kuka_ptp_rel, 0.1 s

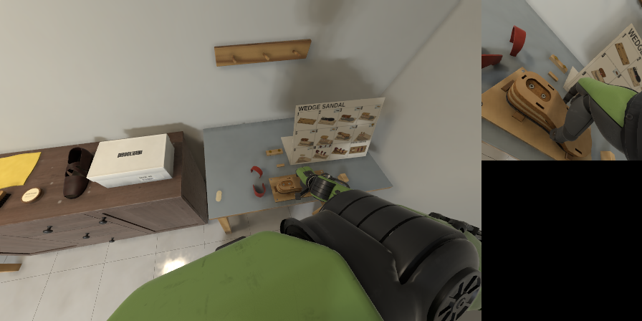R joints -42 53 119 -50 55, 295 -401 43, -4 -19 -98, 97 -23 1, 37, tips 15 11 124, 15 82 125, 6 45 63, -10 43 56. Torso joints 791. Base. Head -22 58. Camera 114 -26 731, 49 -20 -85, -38 -93 0

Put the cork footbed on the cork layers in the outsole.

PTP_REL {A1 0.12, A2 -0.21, A3 -0.08, A4 0.01, A5 -0.24}
GRIP(22.0)
SET_thumb({thumb_x -1.0, thumb_y -10.9, thumb_z 2.0})
SET_index({index_x -1.1, index_y 11.6, index_z 2.0})
